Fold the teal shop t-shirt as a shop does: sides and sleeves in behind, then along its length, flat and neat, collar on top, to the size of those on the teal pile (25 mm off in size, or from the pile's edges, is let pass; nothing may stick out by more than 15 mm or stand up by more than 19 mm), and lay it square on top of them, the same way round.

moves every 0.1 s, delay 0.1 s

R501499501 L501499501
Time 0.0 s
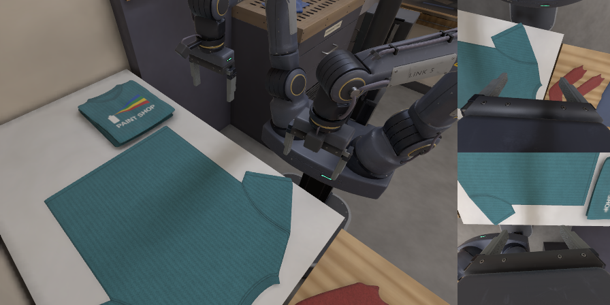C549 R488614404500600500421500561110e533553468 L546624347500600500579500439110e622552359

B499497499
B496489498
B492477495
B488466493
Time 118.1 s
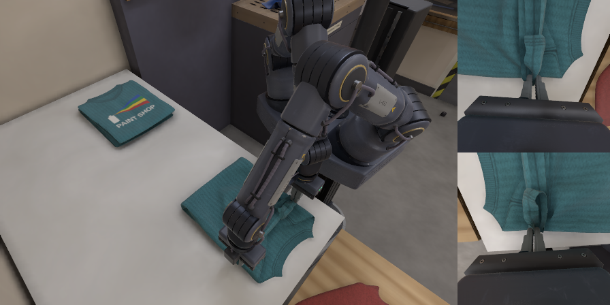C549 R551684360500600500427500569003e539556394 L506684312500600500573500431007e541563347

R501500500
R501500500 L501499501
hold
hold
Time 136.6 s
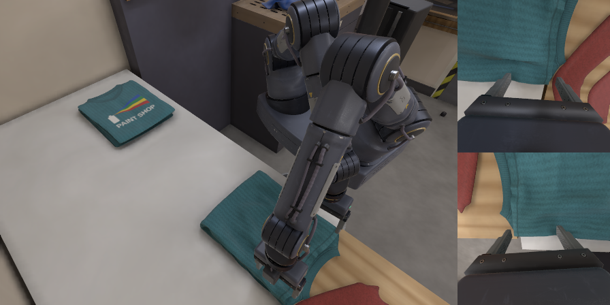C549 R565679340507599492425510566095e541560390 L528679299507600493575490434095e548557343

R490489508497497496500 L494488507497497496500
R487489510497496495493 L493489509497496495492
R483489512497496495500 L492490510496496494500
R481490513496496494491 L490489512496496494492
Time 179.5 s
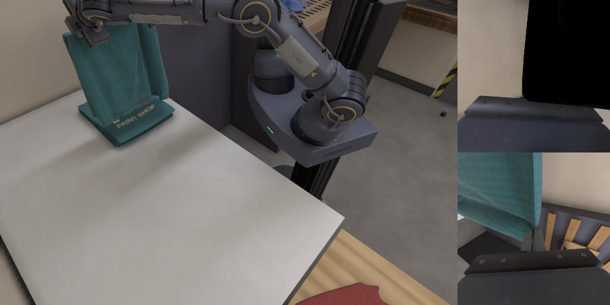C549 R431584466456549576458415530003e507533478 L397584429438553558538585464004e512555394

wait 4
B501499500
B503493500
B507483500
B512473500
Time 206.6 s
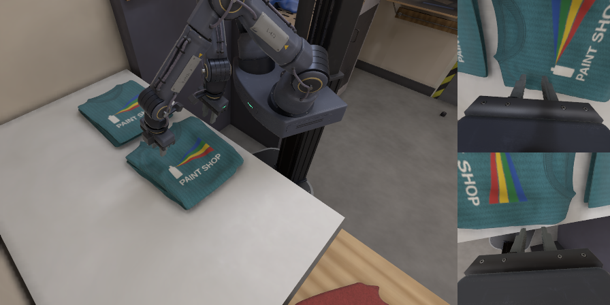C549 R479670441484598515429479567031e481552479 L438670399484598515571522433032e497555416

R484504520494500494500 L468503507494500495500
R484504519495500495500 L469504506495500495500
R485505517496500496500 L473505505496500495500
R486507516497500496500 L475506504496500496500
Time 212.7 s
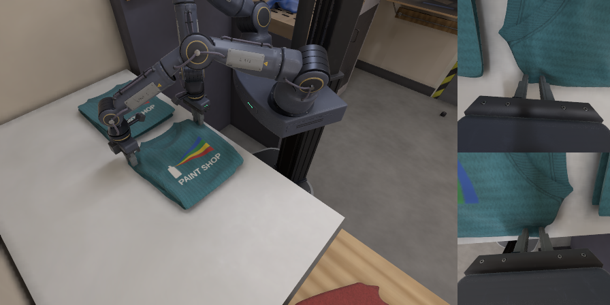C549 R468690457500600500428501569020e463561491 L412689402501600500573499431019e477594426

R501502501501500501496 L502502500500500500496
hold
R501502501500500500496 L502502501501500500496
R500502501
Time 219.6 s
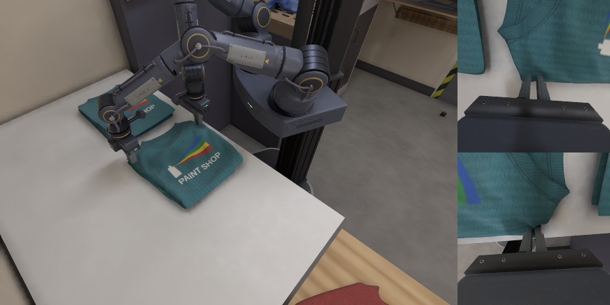C549 R468690457500600500428500569006e463561491 L413685401500600500572500431019e478589426

L502504499
L501506500
L501506500
L501504501
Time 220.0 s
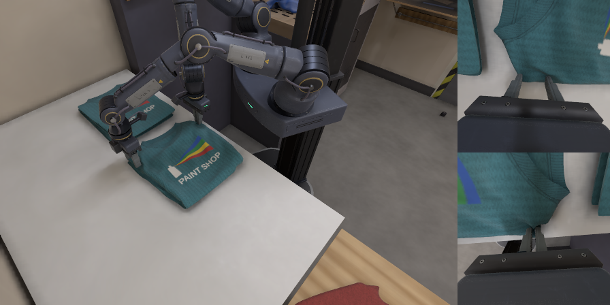C549 R468690457500600500428500569006e463561491 L414687401500600500572500431048e478590425

hold
L501500500
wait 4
L501501500
L501502500
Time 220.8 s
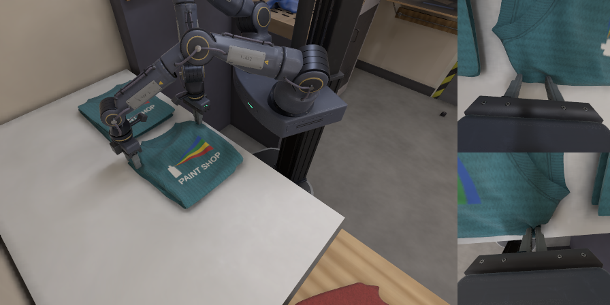C549 R468690457500600500428500569006e463561491 L414688401500600500572500431048e478591425

L501503501
L501503501
hold
hold
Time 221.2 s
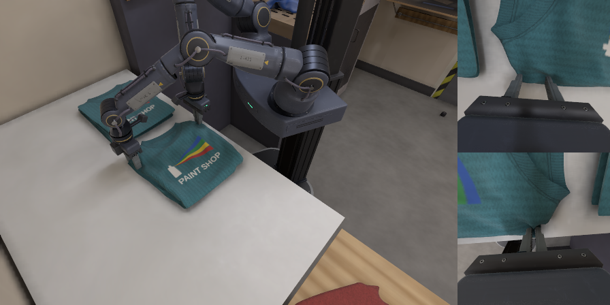C549 R468690457500600500428500569006e463561491 L414689401500600500572500431048e478592425

L501501500
L501502500
hold
hold
L501502500
hold
hold
L501502500500500500497
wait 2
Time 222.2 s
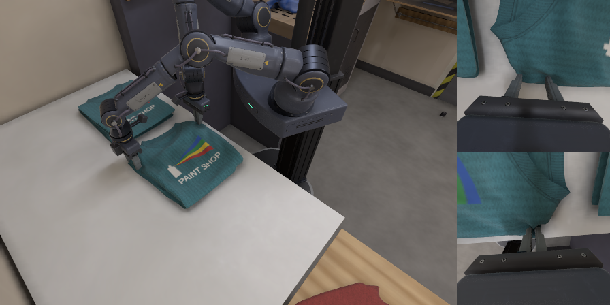C549 R468690457500600500428500569006e463561491 L414689401501600500572500431048e478592425

hold
L501502501500500501496
hold
L501502501500500500496
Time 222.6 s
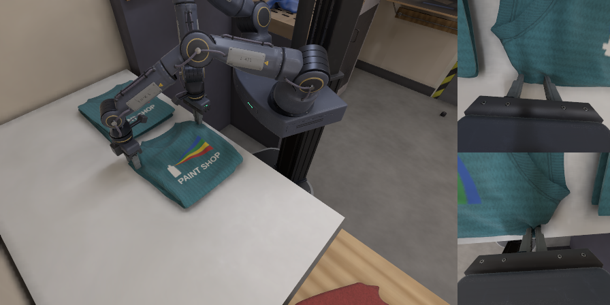C549 R468690457500600500428500569006e463561491 L414689401500600500572500431042e478592425

hold
L502502500500500500496
hold
L501502500500500500496
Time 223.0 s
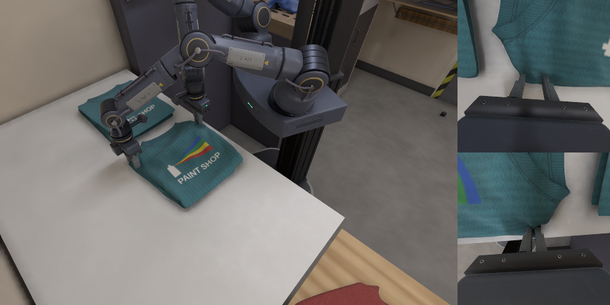C549 R468690457500600500428500569006e463561491 L414689401501600500572500431035e478592425

hold
L502503500500500500496
hold
L502502501500500500496
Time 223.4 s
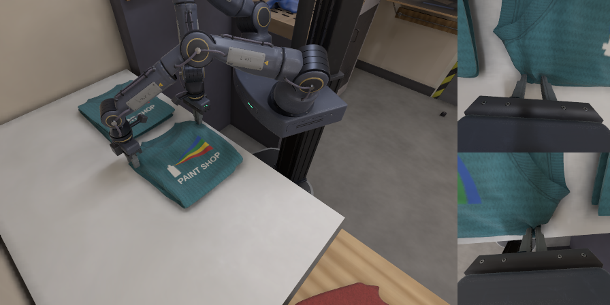C549 R468690457500600500428500569006e463561491 L414689401500600500572500431029e478592425

hold
L502502500500500500496
hold
L502502500500500500495
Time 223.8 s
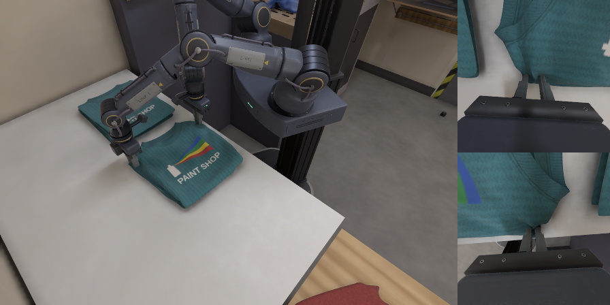C549 R468690457500600500428500569006e463561491 L414689401500600500572500431023e478592425

hold
L501503500500500500496
hold
L502502500500500500496
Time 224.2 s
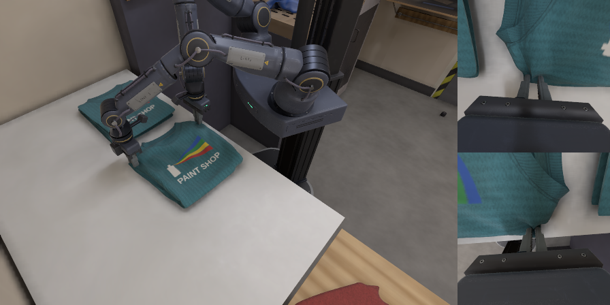C549 R468690457500600500428500569006e463561491 L413689401500600500572500431016e478592425

hold
L502502501500500500495
hold
hold
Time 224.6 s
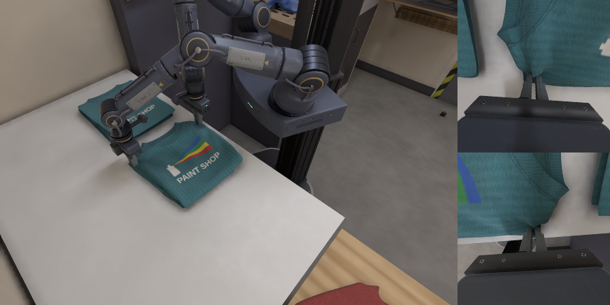C549 R468690457500600500428500569006e463561491 L414689401500600500572500431007e478592425

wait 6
L501503500
hold
L502502500
hold
hold
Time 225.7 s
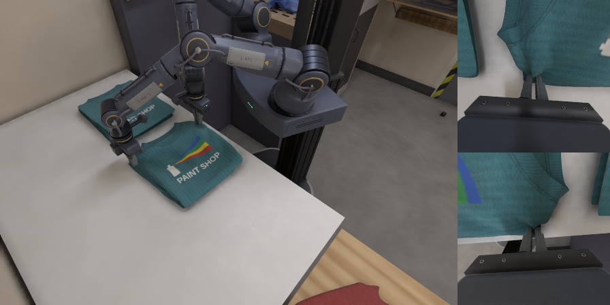C549 R468690457500600500428500569006e463561491 L414689401500600500572500431007e478592425

hold
hold
hold
hold
hold
hold
hold
hold
hold
hold
hold
hold
hold
hold
hold
hold
L501503501
hold
L502502500
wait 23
R501497500 L502498500
R502491500 L502493500
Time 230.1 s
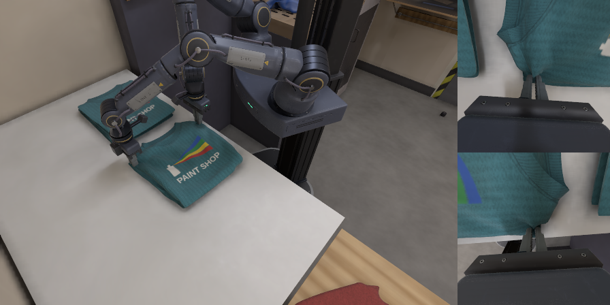C549 R468690457500600500428500569006e463561491 L414689401500600500572500431007e478592425

R502486499 L503488499500500500495
R503483498 L503484498
R504481498 L503481497
R504480497 L504480497
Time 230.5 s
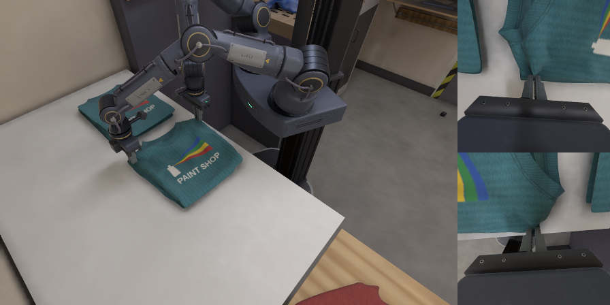C549 R468684457500600501428500569006e464558494 L414684400500600500572500431002e479588425

R504479497 L504478496
R505477496499500500500 L505477496
R506476495 L507476494
R508476493 L508475493
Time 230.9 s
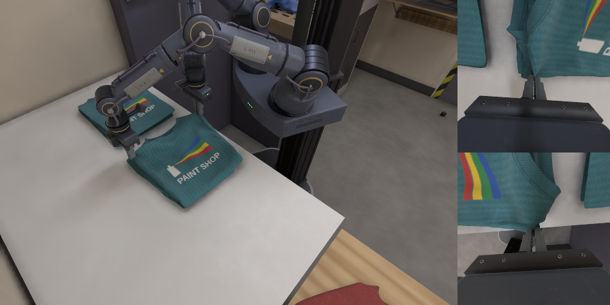C549 R470674455500600500428500569006e467552499 L416675398500600500572500431002e481582425

R509476492 L508475492
R509476491 L509476492
R508478491 L509478492
R508480491 L509479492
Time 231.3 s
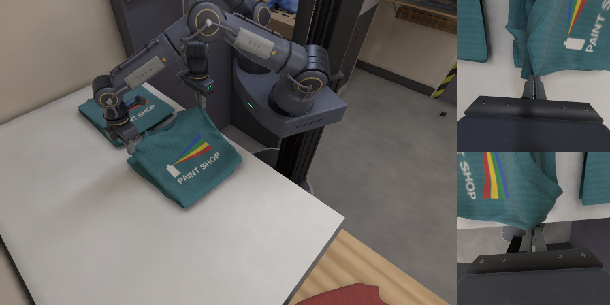C549 R473664451500600500428500569006e471547503 L419665394500600500572500431002e484574423

R509483492 L508482492
R509484492 L508484492
R508486493 L509486493
R507488494 L508487493
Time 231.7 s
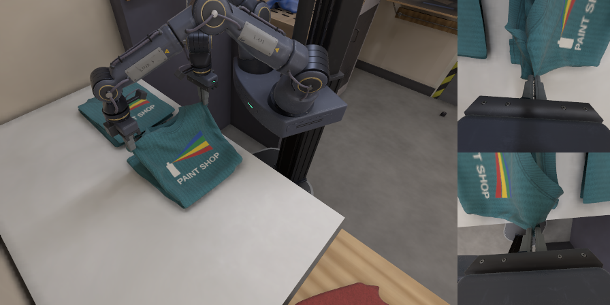C549 R477657448500600500428500569006e475544504 L422657391500600500572500431002e487568422

R506489494 L507489494
R505492495 L506492495
R503495497 L503495497
hold
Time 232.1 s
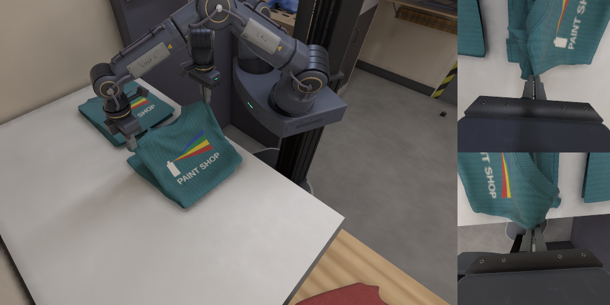C549 R479653445500600500428500569006e477543504 L425653388500600500572500431002e490564421

L501499501
R501500501
hold
hold
hold
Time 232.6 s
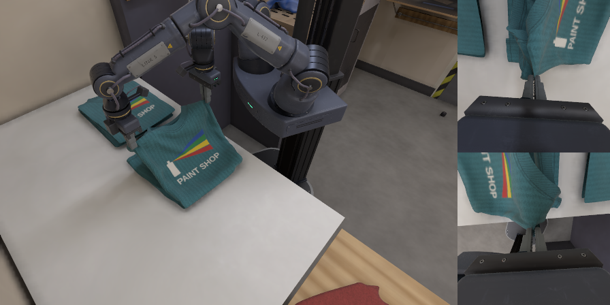C549 R479653445500600500428500569006e477543504 L425653388500600500572500431002e490564421

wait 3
B499501500
B497507500
B493515500
B488525500
B484533500
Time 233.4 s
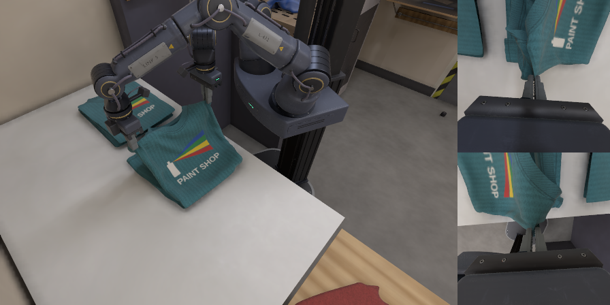C549 R480653443500600499428501569006e479543502 L427653387501600500572499431002e492564419

B480541499
B477548499
B475553499
B472558500
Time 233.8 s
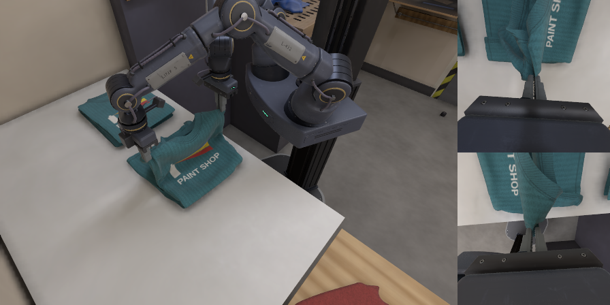C549 R494653430500600500428500569006e493543490 L440653374500600500572500431002e506564406

B471560500
B470561500
B469563499
B470562499
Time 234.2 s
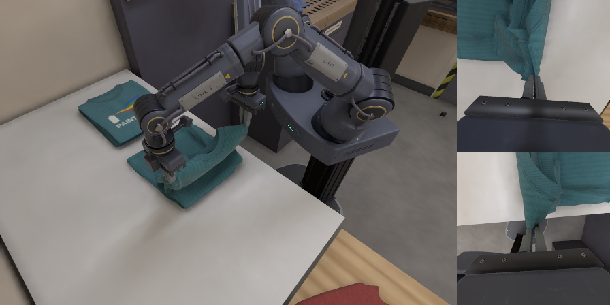C549 R515653411500600500428500569006e513543470 L461653354500600500572500431002e526564387

B472559500
B474555500
B476550500
B478544499
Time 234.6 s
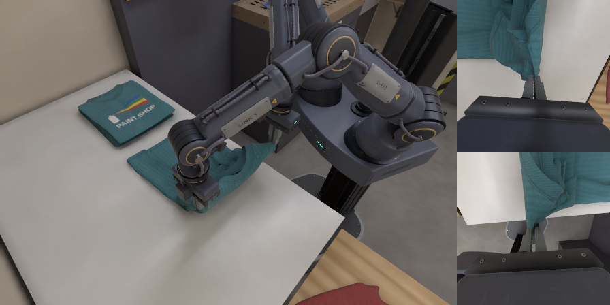C549 R536653391500600500428500569006e534543451 L482653334500600500572500431002e547564367

B482537500
B486529500
B490521500
B494512500
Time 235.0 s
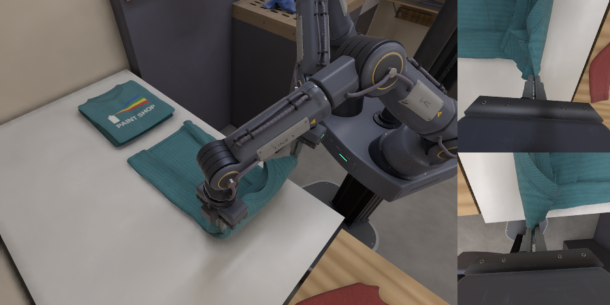C549 R549653378500600500428500569006e547543438 L495653322500600500572500430002e560564354

hold
hold
hold
hold
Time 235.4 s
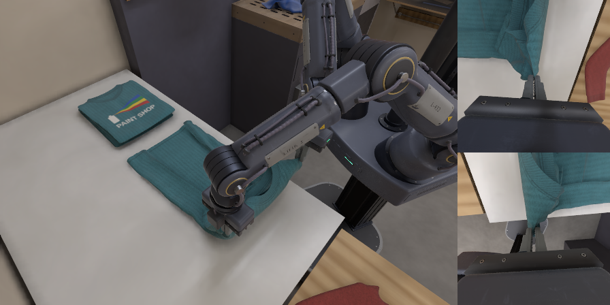C549 R551653376500600500428500570006e550543436 L497653320500600500572500430002e562564352

hold
hold
hold
hold
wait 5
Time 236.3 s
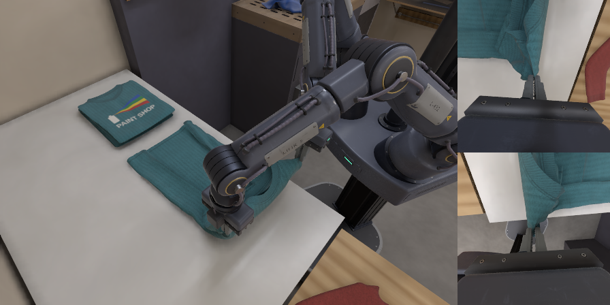C549 R552653376500600500428500570006e550543436 L497653320500600500572500430002e563564352

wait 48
R500502500503500503500 L500502501503500503500
R500505500506500507500 L500505501506500506500
R501507499508500509500 L501507499508500509500
R501508500510500510500 L500507500509500511500
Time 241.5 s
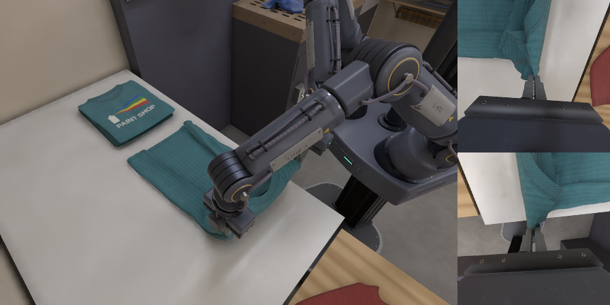C549 R551655376494600505428492569006e551543432 L497655320495600506572508431002e563563350

R500510500511500512500 L499509501511500512500
R500511500511499513500 L499510501512500513500
R500510500511499513500 L499510500512500513500
R500510500512500513500 L499510500512499513500
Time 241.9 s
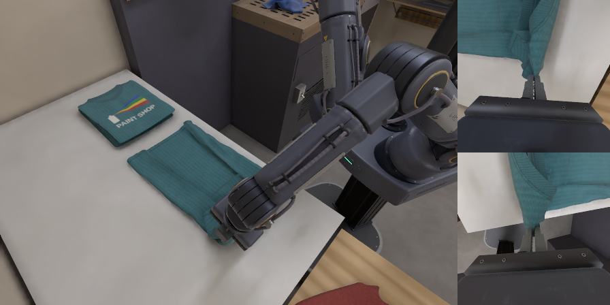C549 R551659376477595521431469566006e557545418 L497659320478595522568531434002e567561340

R500510500511500512500 L500509501511499512500
R501510500510500511500 L500508501511500511500
R500507501509500510500 L499506501509500510500
R500506500507500508500 L499506501507500508500
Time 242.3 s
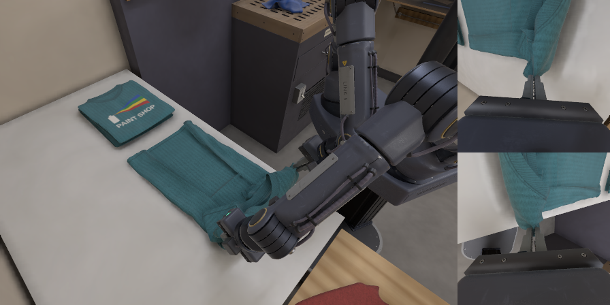C549 R551663376462585536439447559006e564551404 L496663320462585536562552441002e572562327

R500503501504500504500 L500502501504500505500
hold
hold
R501500501
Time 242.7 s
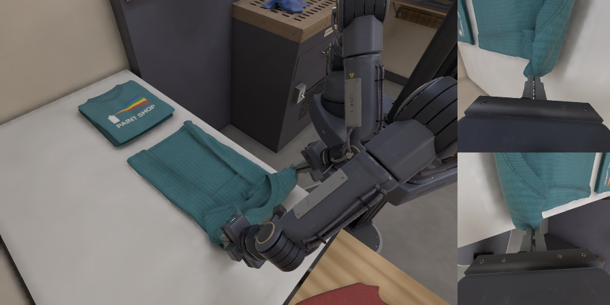C549 R551665376457581541442441556006e568554398 L496665320457581541558559444002e574564321

hold
hold
L500500502
R501500502
hold
